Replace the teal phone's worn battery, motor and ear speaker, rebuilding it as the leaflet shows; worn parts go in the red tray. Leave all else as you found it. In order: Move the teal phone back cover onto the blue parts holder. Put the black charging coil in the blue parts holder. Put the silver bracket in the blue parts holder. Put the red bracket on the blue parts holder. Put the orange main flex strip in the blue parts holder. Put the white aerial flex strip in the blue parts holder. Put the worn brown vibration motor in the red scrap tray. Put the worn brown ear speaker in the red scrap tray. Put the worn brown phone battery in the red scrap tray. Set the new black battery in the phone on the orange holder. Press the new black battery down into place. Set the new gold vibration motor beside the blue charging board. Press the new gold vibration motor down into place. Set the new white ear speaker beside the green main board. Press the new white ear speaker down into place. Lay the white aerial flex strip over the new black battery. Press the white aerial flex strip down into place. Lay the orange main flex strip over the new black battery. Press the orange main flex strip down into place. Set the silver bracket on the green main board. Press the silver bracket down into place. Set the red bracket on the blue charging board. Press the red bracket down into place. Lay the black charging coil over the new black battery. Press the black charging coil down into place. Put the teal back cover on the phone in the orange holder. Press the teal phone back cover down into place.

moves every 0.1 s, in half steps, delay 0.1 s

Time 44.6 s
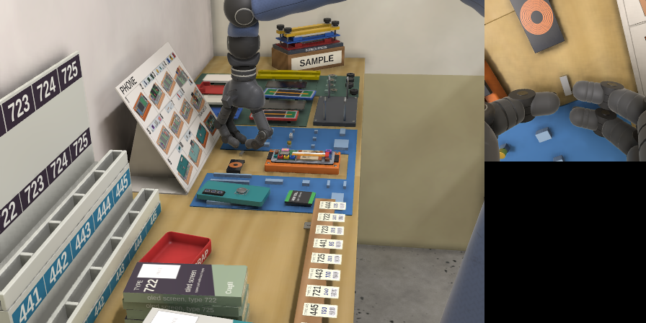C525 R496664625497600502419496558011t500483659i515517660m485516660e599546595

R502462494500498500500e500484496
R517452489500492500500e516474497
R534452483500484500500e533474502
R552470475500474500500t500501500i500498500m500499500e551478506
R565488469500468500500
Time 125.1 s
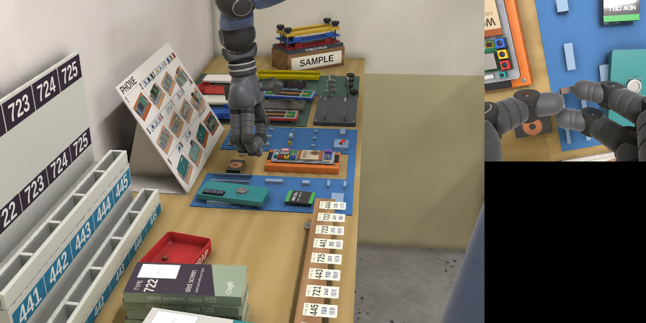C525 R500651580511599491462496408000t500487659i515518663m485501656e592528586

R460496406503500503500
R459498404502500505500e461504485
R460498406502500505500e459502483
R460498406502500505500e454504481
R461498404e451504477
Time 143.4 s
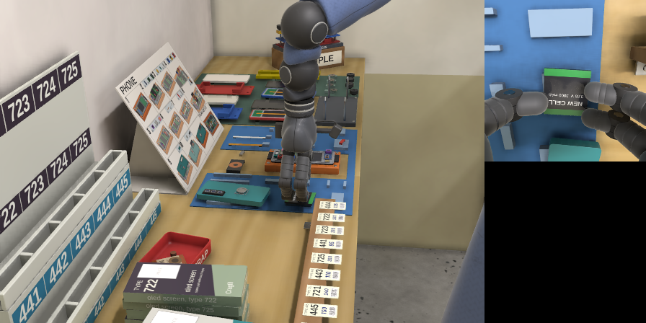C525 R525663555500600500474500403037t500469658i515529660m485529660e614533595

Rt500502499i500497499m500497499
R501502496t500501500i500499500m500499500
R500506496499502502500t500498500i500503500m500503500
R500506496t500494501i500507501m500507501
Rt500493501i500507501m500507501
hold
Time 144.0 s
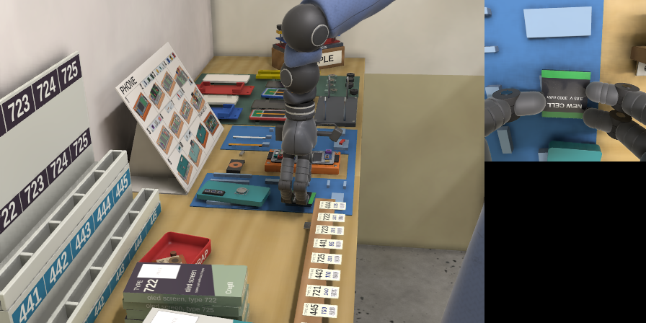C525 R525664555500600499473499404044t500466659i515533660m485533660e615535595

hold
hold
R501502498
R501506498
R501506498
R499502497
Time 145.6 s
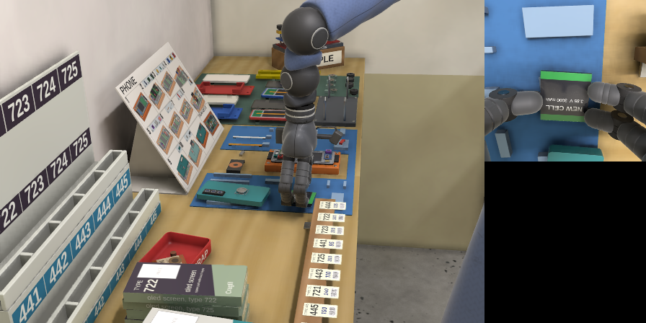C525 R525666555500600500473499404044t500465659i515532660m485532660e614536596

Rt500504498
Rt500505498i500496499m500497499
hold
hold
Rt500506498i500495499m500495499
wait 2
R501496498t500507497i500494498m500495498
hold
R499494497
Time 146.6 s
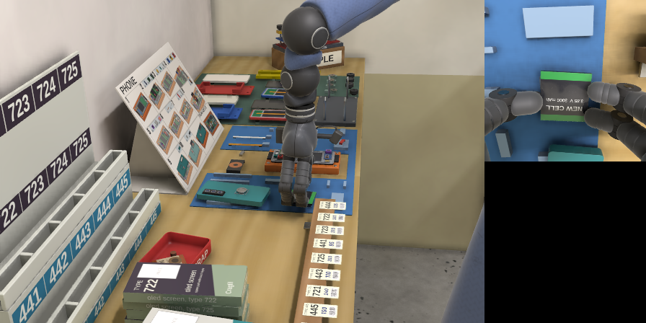C525 R525665555500600499473499404044t500465658i515532660m485532660e615536596

R499492497
R499492497
R501492496
R501490496
hold
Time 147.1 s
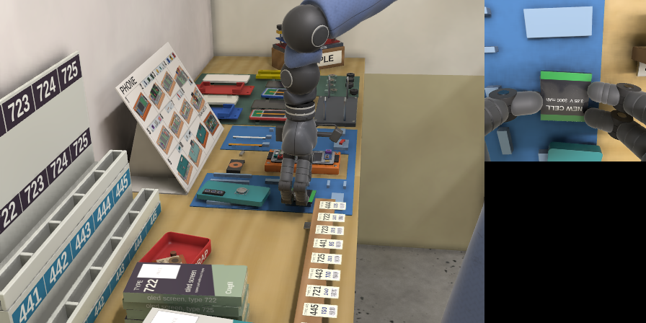C525 R525664555500600500473499404044t500465658i515532660m485532660e615535595

hold
hold
R499480497
R501464503
R506456524503498499500e525478496
R510460547e537480499
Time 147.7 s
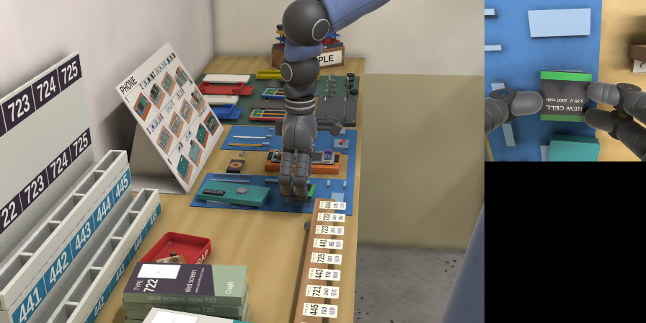C525 R525659556500600500473500404044t500465658i515532660m485532660e618531595

R515474574500496500500e547496505
R519490592500494500500e550506508
R521498598500494500500e546512508
R520498597500494500500e540510506
R520496597
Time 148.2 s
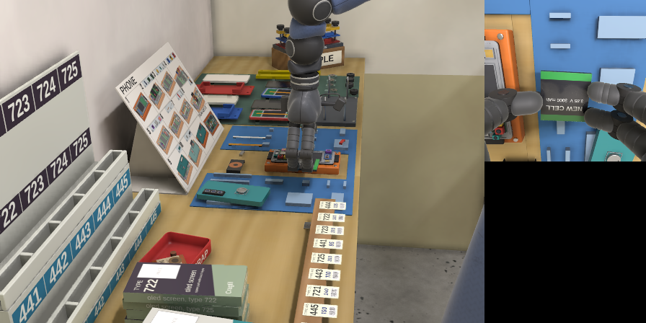C525 R530655580500600499478499402044t500465658i515532660m485532660e631531596

R520498595503496499500
R518508584503494499500
R512520564
R506526534
R503526510
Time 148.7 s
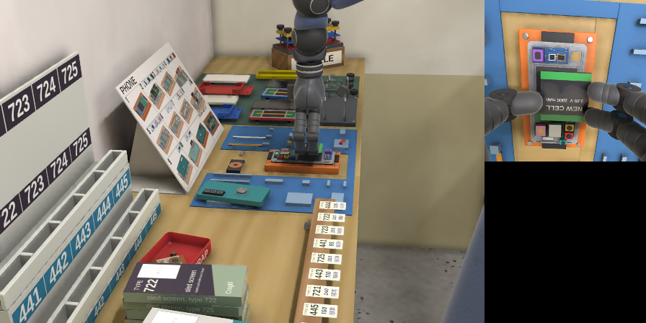C525 R534659602500600499482499402044t500465658i515532660m485532660e636536598

R501514498
R500502496
Re498498499
hold
hold
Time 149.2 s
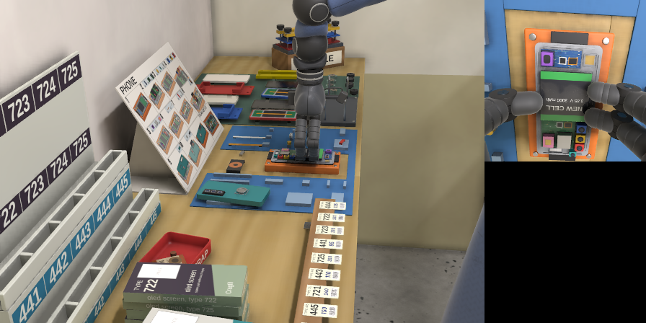C525 R535662603500600500482500402044t500465658i515532660m485532660e635536598

R500498496502498501500
R498500495
R498500495
R499500497
hold
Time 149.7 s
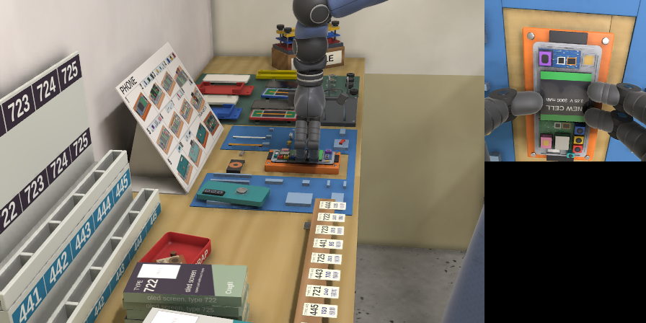C525 R534662602500600501483501402044t500465658i515532660m485532660e635536598

Rt500505498i500496498m500496498
Rt500502500i500498500m500499500
Rt500499501i500501500m500501500
Rt500498503i500502500m500502500
hold
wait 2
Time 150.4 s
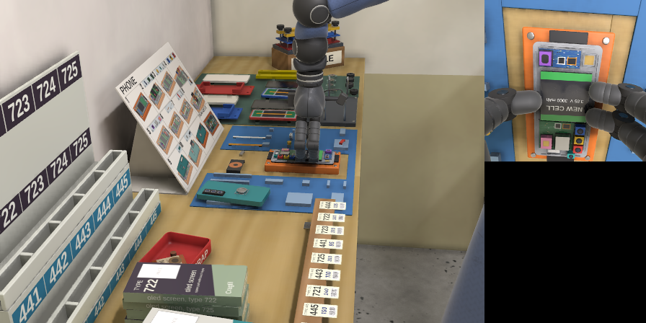C525 R534662602500600501482501402047t500464661i515534660m485534660e635536598

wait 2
Rt500499500
hold
Rt500499499
Rt500500498
Rt500501497
R499490497t500501499i500502502m500502502
R500482496497500501500t500500501
R500480494t500499502
R500484489496500500500t500502500i500497499m500497499
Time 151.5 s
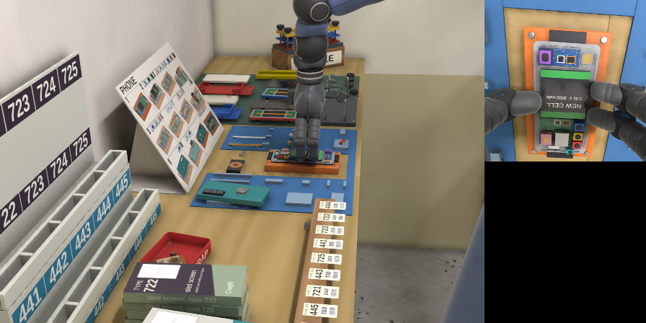C525 R534660602499600499482499402049t500464659i515535662m485536662e636536598

R495490475489500502500i500498499m500498499
R492496463484500503500i500497498m500497498
R494500464484500503500i500499500m500499500
R495500473487500501500t500505498i500496498m500496498
R497500484t500499500i500499499m500499499
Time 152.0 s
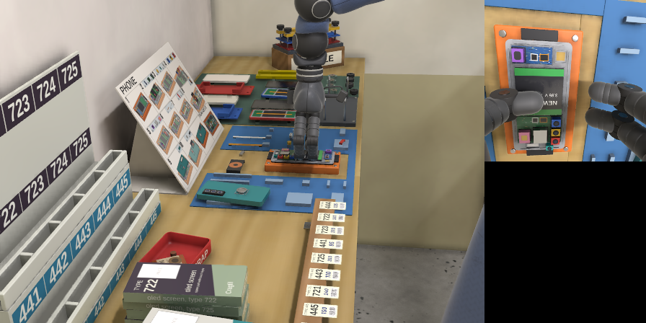C525 R533660594497599487483487402043t500467658i515532660m485532660e637539599

Rt500499501
Rt500498501i500502501m500502501
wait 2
R503500499
R503502499
R501502498
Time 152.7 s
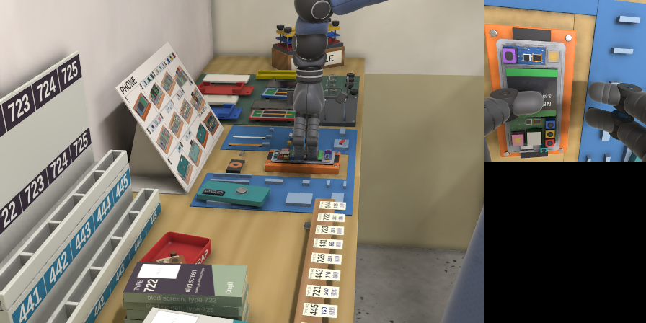C525 R533660594497599487483486402044t500466659i515533660m485533660e637539599

R501502498
hold
hold
R501500498499502502500
Rt500499500
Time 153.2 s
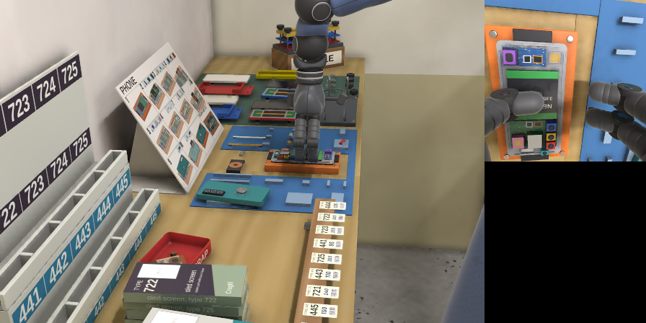C525 R533661594497599487483486402043t500466658i515533660m485533660e638540599

R503500497498504499500e500500500
hold
R501500498500502500500t500499501
hold
hold
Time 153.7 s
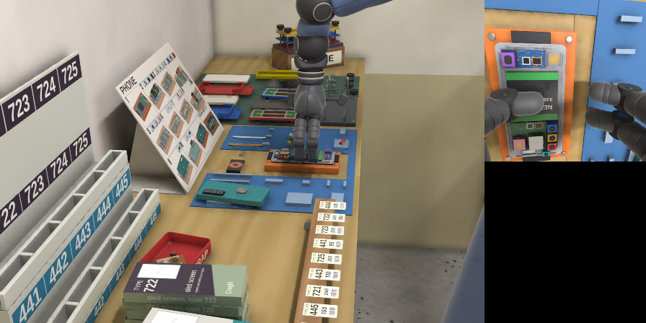C525 R533661594497599486480486403043t500467658i515533660m485533660e638539599

R501502498t500498502
R501506498
R501510498
R501512498
R501512498
Rt500496504
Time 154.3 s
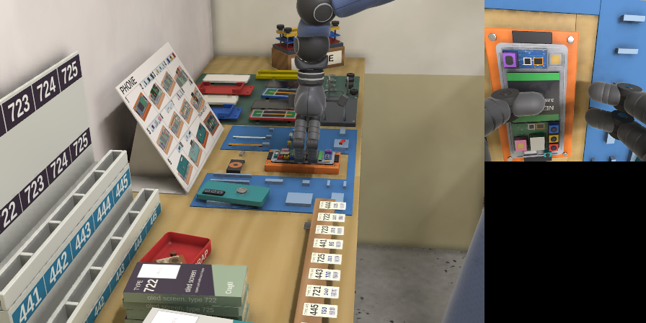C525 R533662595497599487480487403042t500468656i515533660m485533660e638539599

Rt500495505
hold
Rt500494506
Rt500493506
R501508496
R501494498t500492506
R499478502t500492506
R495470519500510500500t500493504
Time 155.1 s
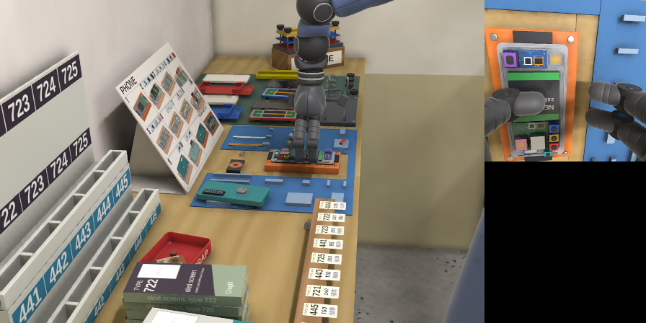C525 R533660595497599487480487403045t500465661i515533660m485533660e638539599

R491468535505522498500t500502499i500495500m500496500
R488476549508530495500t500514497i500488500m500488500
R485490558509532493500t500514496i500488500m500488500e467494498
R483498564511534493500i500487499m500488499e462498499
R485498565513534494500t500511499i500494500m500495500e462502499
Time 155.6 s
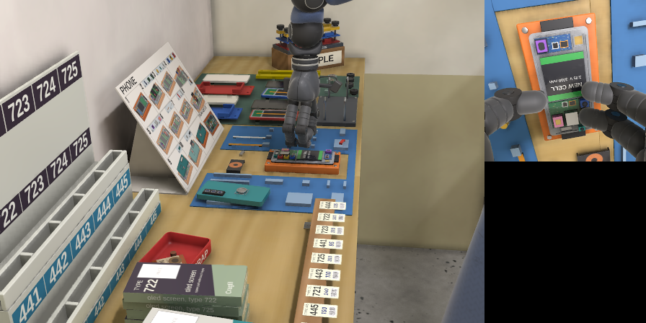C525 R530656608498600493457493410026t500473660i515522660m485522660e633536598

R485496563513534494500i500495500m500495500e460502498
R483496562511534493500t500497499i500499500m500499500
R484508554510532495500t500498498i500496499m500495499
R488520543510526495500t500500499i500499500m500499500
R495526524508514496500t500505499i500498499m500498499
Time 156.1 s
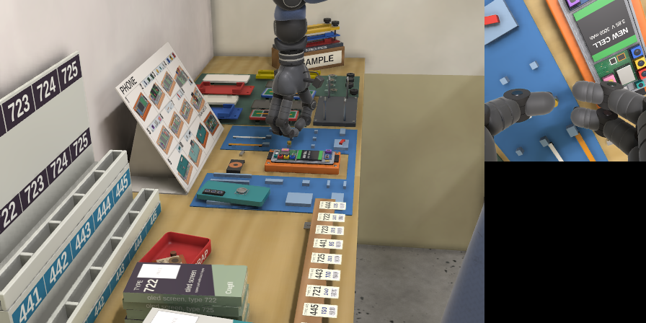C525 R526658626503600502431504428016t500477658i515515660m485516660e622538598

R497526509t500504500i500501500m500500501
R500516500t500502500i500499500m500499500
Rt500503499i500497499m500497499
Rt500501500i500499500m500499500
Rt500501501i500502501m500501501
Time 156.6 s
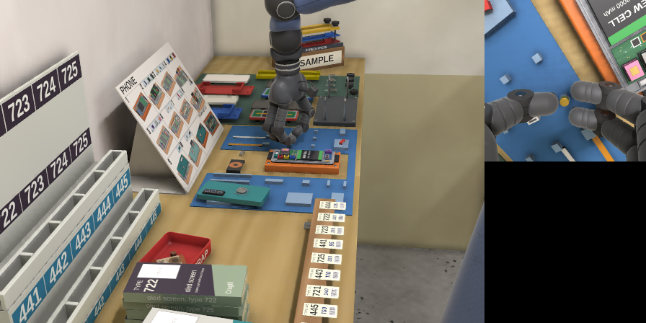C525 R526662628505600505428506431008t500482657i515513659m485514659e621540598

Ri500502501m500502501
R500504500
R499512502
R500512500
R501506498
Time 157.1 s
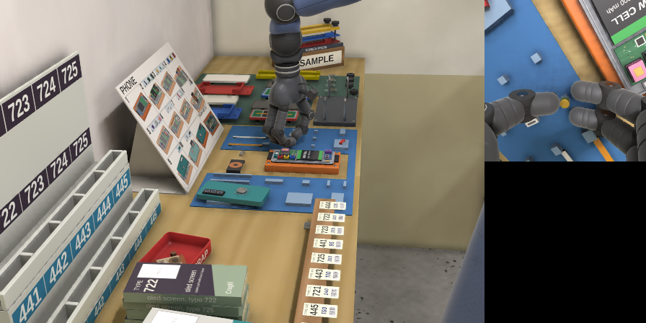C525 R526665629505600504428507430010t500483659i515515660m485515660e620542598

R501502498
R499498497
hold
hold
R501500498
hold
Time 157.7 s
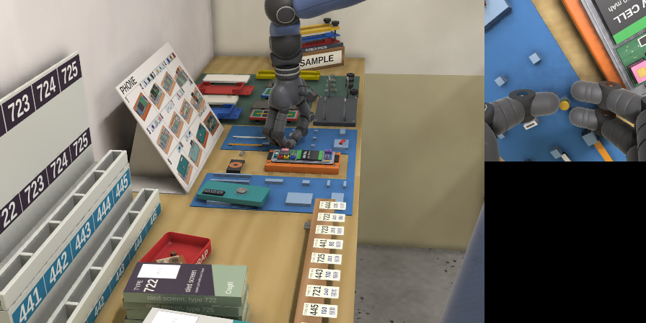C525 R526666629505600505428507430010t500483659i515515660m485515660e620542599

R501500496
Rt500505500i500496500m500495500
Ri500495500
Rt500505500m500494500
Rt500499500i500495500m500499499
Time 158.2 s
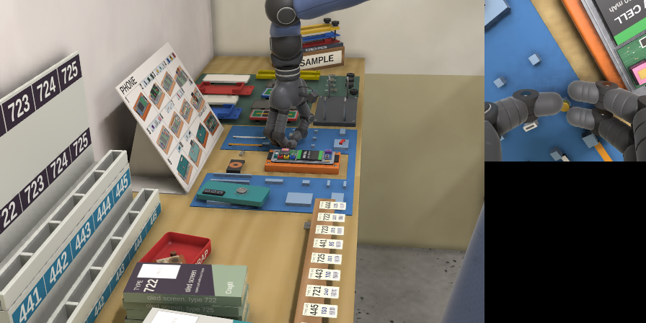C525 R526666629505600504428506430003t500486659i515511660m485512661e620543599

Rt500501499i500500499m500498499
Rt500503498i500499499m500497498
Rt500503498
Rt500504498m500496498
hold
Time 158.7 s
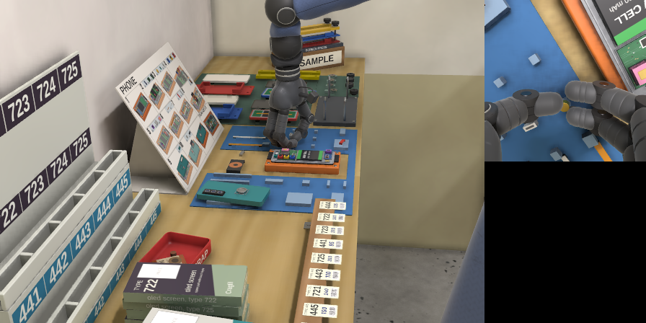C525 R526666629505600505428506430002t500486659i515509659m485512661e620543599

hold
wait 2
R499492497
R501488498
R501486498
R501484498
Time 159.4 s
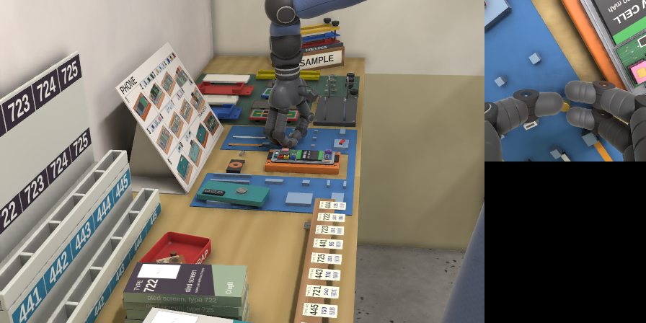C525 R526665629505600505428506430002t500486659i515509659m485512661e620542598

R499484497e494496498
R499486497e494494498
hold
R501496496
hold
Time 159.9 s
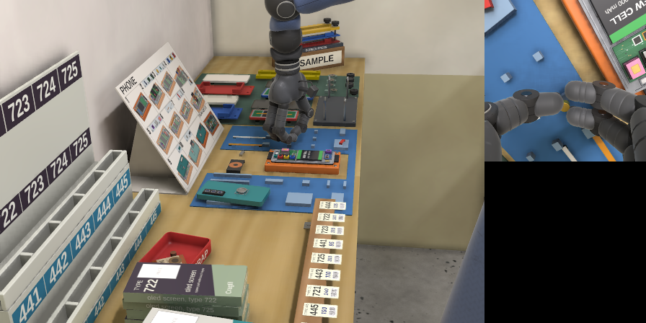C525 R526662629505600505428507430002t500486659i515509659m485512661e620540598

hold
R501482498
R502468494500498500500
R510462480500492500500
R520466465500486500500
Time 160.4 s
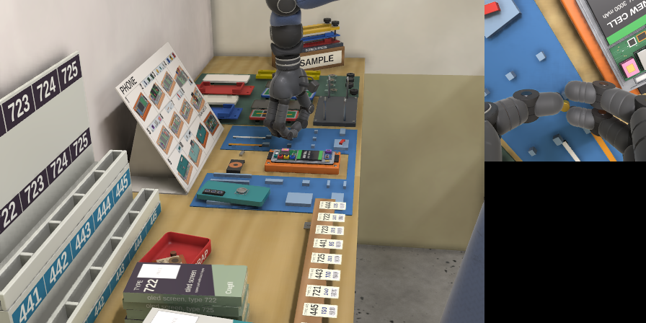C525 R527658627504600505430506429002t500486659i515509659m485512661e623538597

R533476446499480502500
R544490429497472501500e555492501
R546496421497468501500e556492499
R546498421496468500500e558496500
R546498423496470500500e553502501
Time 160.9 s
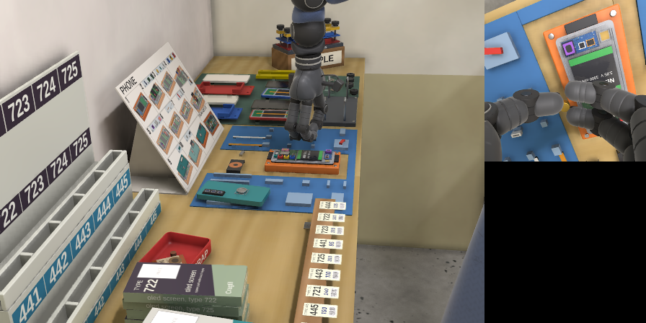C525 R538655609501600504451504413001t500486659i515509659m485512661e638534597

R542500426496472500500e549504501
R535508440496476500500
R524518458497482501500
R513526475
R503524491498498499500
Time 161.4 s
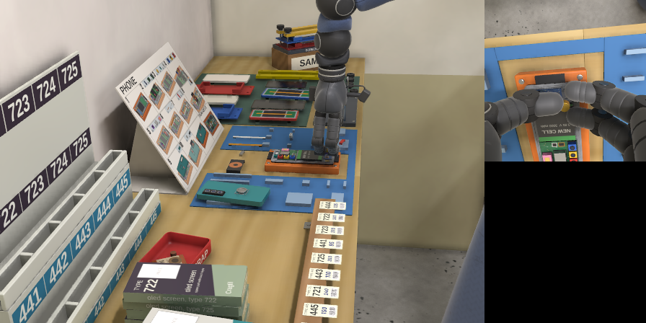C525 R546659595499600503469502405001t500486659i515509659m485512661e647536598

R501512496
hold
R501496496
hold
R499498497
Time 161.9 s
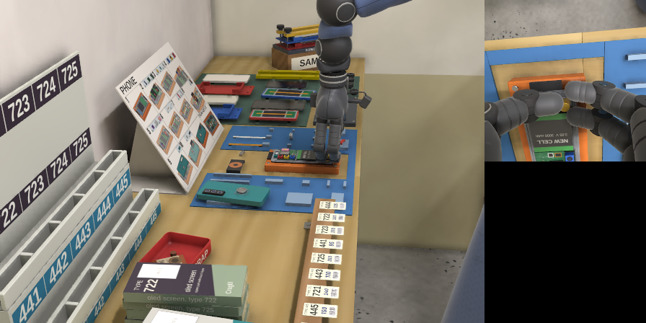C525 R546661595500600502469502405001t500486659i515509659m485512661e647537598

R499500497
hold
R500500496
hold
R500500496501502498500
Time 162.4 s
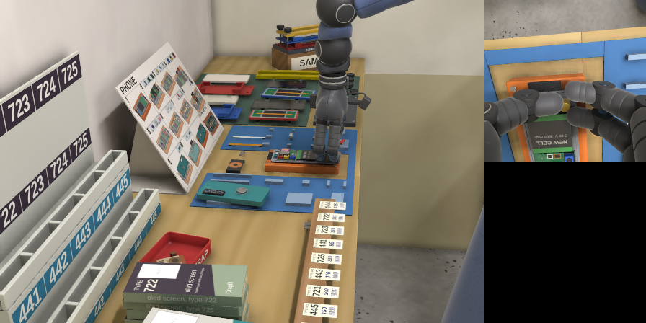C525 R546662594500600502469502405001t500486659i515509659m485512661e647538598

R500500496
hold
R499498497
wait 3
R501500498
R501502498
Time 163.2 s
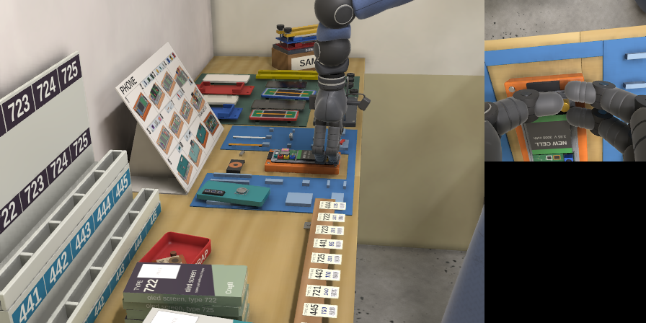C525 R546662594500600502468502405002t500486659i515509659m485512661e646538598

R501502496497498501500
hold
R501500498500500500500t500502499m500497499
Rt500501500m500499499
Rt500499500i500501500m500500499
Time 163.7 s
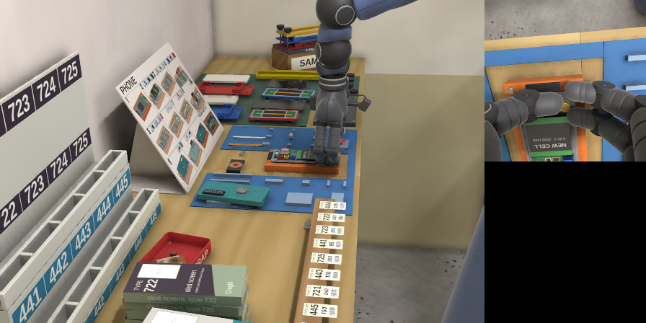C525 R546663594500600501468501405002t500486659i515509659m485513661e646538598

Rt500497500i500503500m500502499
Rt500496500i500504500m500504500
Rt500496500i500504500
Rm500502500
hold
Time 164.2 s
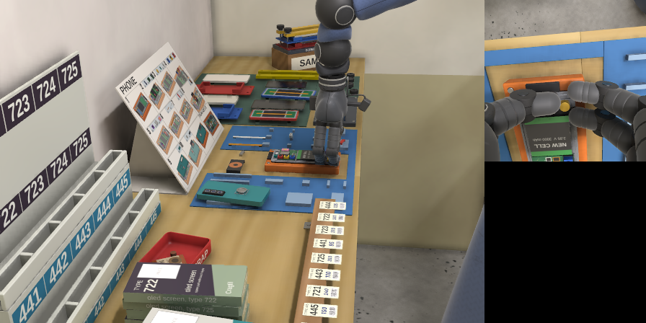C525 R546663594500600501468501405010t500482659i515513659m485516660e646538598

hold
Ri500502500
Ri500502501
Rt500501500i500502501
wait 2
R499490497
R500484496
R498482495498498499500
R496486492494494500500t500498500i500502500m500501500e503496499
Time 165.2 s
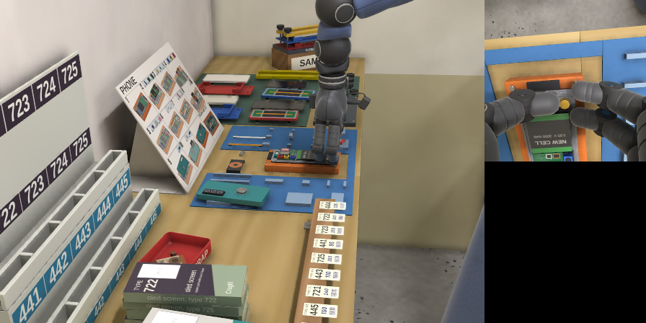C525 R546661594500600501469501405010t500483659i515515660m485516660e646537598

R492492488488488504500e506504500
R489496483483484506500m500501500
R488498485483484505500m500501500
R492500488486488503500
R495500492
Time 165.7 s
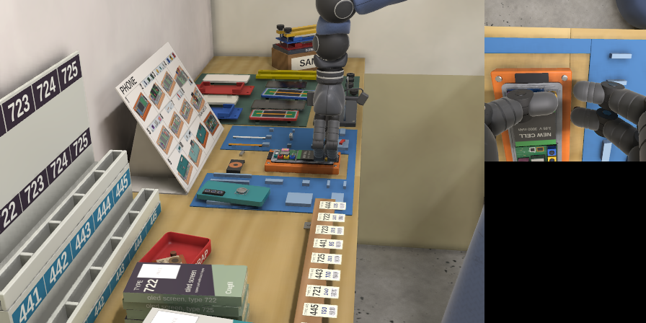C525 R543660591497599488481488403014t500481659i515517660m485517660e647539598

hold
hold
hold
R501498498
R501500498
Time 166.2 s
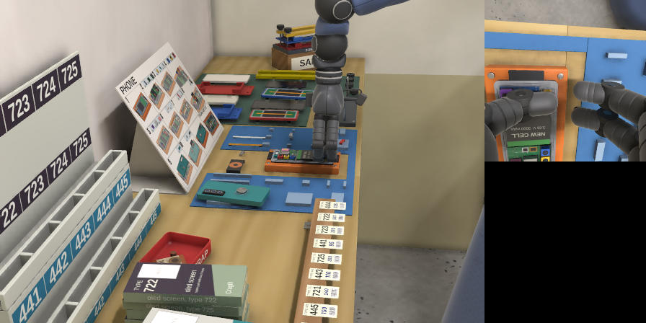C525 R543660590497599486482486403014t500481659i515517660m485517660e648539599

R499502497
R499502497
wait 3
R499500497
hold
R500498494
R502498494
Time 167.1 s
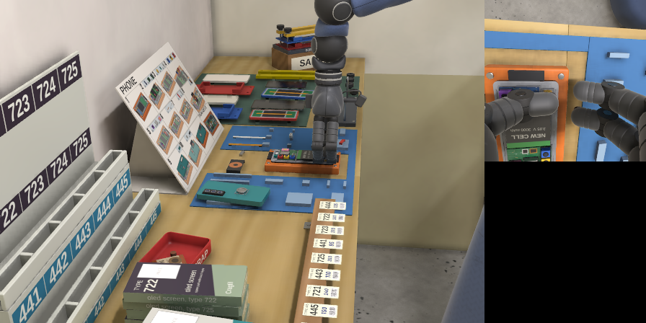C525 R543661590497599486482486403013t500481658i515517660m485517660e647540599

R503498497
R503498499
R502498501t500499501
R499498502
Rt500499502
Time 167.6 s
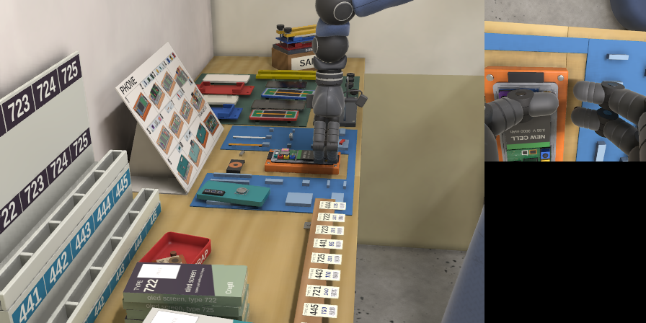C525 R543661590497599486482486403013t500481658i515517660m485517660e648540599

R497500497
R498500495
R500502496
hold
R501496496t500498502
R501490498
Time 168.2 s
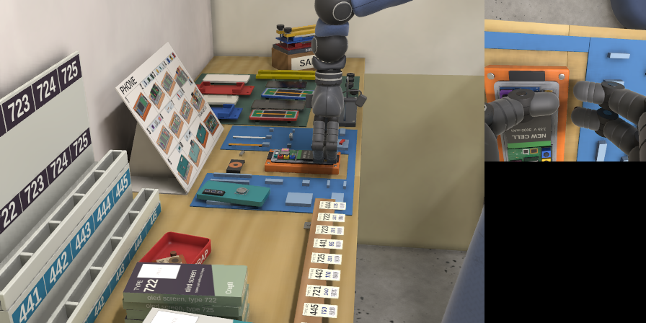C525 R543661590497599486482486403013t500482658i515517660m485517660e648540599

R501486503t500498501
R501484509
R502484511t500501499
R503486510
R502490505t500501499
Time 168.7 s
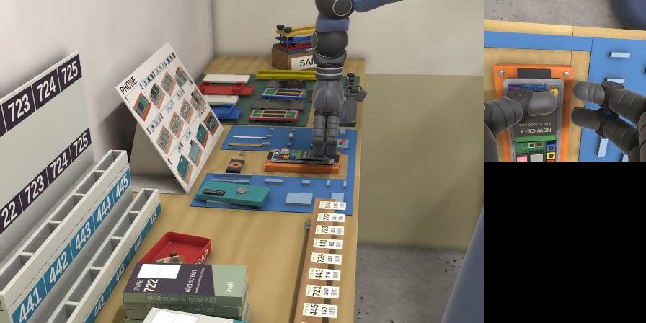C525 R543658593497599486482486403014t500480660i515517660m485517660e649539598

hold
hold
hold
R495490507501500498500
R490484520499502497500i500501500e480486497
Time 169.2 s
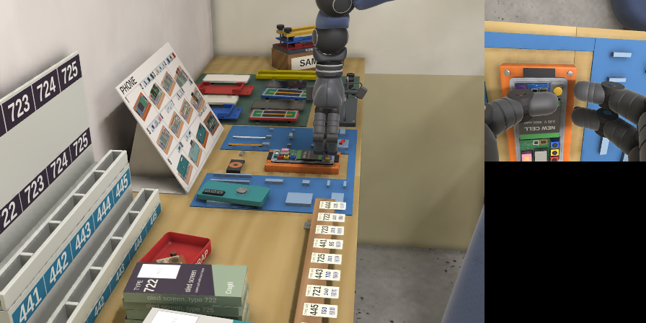C525 R543657594497599486482486403014t500481659i515517660m485517660e648538598

R480488542500504496500e462488499
R473494562501506492500e442494500
R466498579502508490500
R462498586502508488500
R461496588502508488500
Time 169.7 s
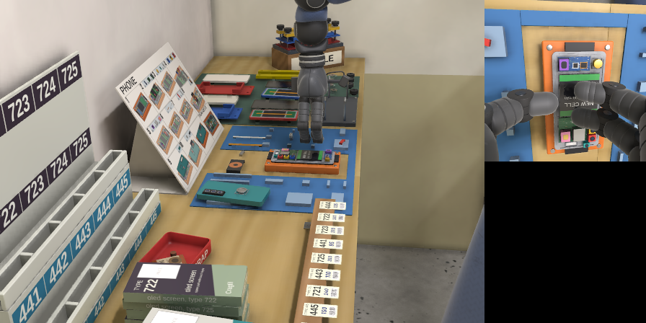C525 R536656613504599485475487404014t500481659i515518660m485518660e632536597

R461496588504508489500e399500490
R463496589504508489500e390504487
R462496586504508489500e385514483
R466508575503506491500e391528483
R474518559503504492500e405536486
